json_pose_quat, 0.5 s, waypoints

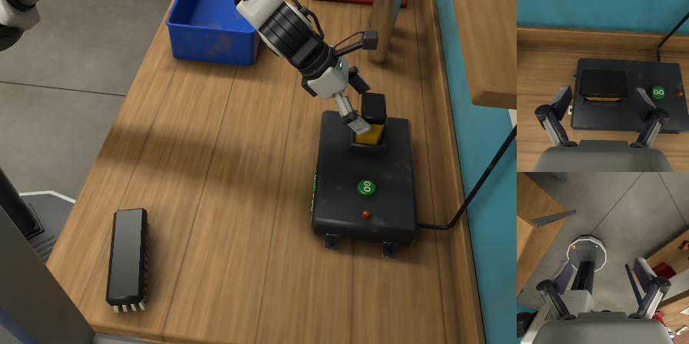R 564 -247 298, 0 0 -100, 0 -100 0, 96. L 632 732 119, 50 51 -70, 71 -70 0, 96. Camera 1017 198 726, -50 37 -78, 59 81 1
{"right": {"position": [0.564, -0.247, 0.298], "rotation": [0.001, 1.000, 0.000, -0.001], "gripper": 0.096}, "left": {"position": [0.632, 0.732, 0.119], "rotation": [0.149, -0.851, -0.356, -0.356], "gripper": 0.096}}

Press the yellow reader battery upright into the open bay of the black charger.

{"right": {"position": [0.563, -0.248, 0.298], "rotation": [0.000, 1.000, 0.000, 0.000]}, "left": {"position": [0.583, 0.687, 0.167], "rotation": [0.148, -0.853, -0.354, -0.354]}}
